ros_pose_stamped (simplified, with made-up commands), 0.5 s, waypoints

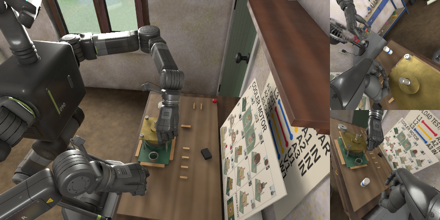R 394 -275 164, 0 0 -100, 82 58 -1, 9, tips 17 30 106, 18 65 108, 6 43 74, -10 40 66, -21 39 59. L 459 -45 107, 13 -2 -99, 17 99 0, 2, tips 18 -34 106, 19 -58 109, 6 -45 63, -10 -42 56, -22 -41 51. Base. Camera 546 -529 744, -13 70 -70, 99 15 -3
right_pose: {position: {x: 0.3944, y: -0.2746, z: 0.1637}, orientation: {x: -0.461, y: -0.888, z: 0.003, w: 0.001}}
right_gripper: {position: 0.0089}
right_thumb: {thumb_x: 0.0169, thumb_y: 0.0300, thumb_z: 0.1061}
right_index: {index_x: 0.0178, index_y: 0.0646, index_z: 0.1081}
right_middle: {middle_x: 0.0062, middle_y: 0.0433, middle_z: 0.0740}
right_ring: {ring_x: -0.0097, ring_y: 0.0404, ring_z: 0.0655}
right_little: {little_x: -0.0215, little_y: 0.0390, little_z: 0.0591}
left_pose: {position: {x: 0.4593, y: -0.0449, z: 0.1069}, orientation: {x: 0.083, y: 0.995, z: -0.003, w: 0.063}}
left_gripper: {position: 0.0023}
left_thumb: {thumb_x: 0.0176, thumb_y: -0.0339, thumb_z: 0.1063}
left_index: {index_x: 0.0195, index_y: -0.0576, index_z: 0.1087}
left_middle: {middle_x: 0.0063, middle_y: -0.0448, middle_z: 0.0628}
left_ring: {ring_x: -0.0100, ring_y: -0.0421, ring_z: 0.0562}
left_little: {little_x: -0.0218, little_y: -0.0414, little_z: 0.0507}
base: {forward: 0.0000, left: 0.0000, turn_left: 0.000}

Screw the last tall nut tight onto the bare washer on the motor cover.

right_pose: {position: {x: 0.3946, y: -0.2747, z: 0.1636}, orientation: {x: -0.461, y: -0.888, z: 0.003, w: 0.001}}
right_gripper: {position: 0.0091}
right_thumb: {thumb_x: 0.0170, thumb_y: 0.0299, thumb_z: 0.1062}
right_index: {index_x: 0.0184, index_y: 0.0652, index_z: 0.1081}
right_middle: {middle_x: 0.0062, middle_y: 0.0433, middle_z: 0.0736}
right_ring: {ring_x: -0.0097, ring_y: 0.0404, ring_z: 0.0654}
right_little: {little_x: -0.0210, little_y: 0.0390, little_z: 0.0588}
left_pose: {position: {x: 0.4549, y: -0.0461, z: 0.1055}, orientation: {x: 0.528, y: 0.847, z: -0.033, w: 0.050}}
left_gripper: {position: 0.0000}
left_thumb: {thumb_x: 0.0187, thumb_y: -0.0409, thumb_z: 0.1029}
left_index: {index_x: 0.0204, index_y: -0.0489, index_z: 0.1041}
left_middle: {middle_x: 0.0063, middle_y: -0.0448, middle_z: 0.0627}
left_ring: {ring_x: -0.0101, ring_y: -0.0423, ring_z: 0.0560}
left_little: {little_x: -0.0214, little_y: -0.0414, little_z: 0.0505}
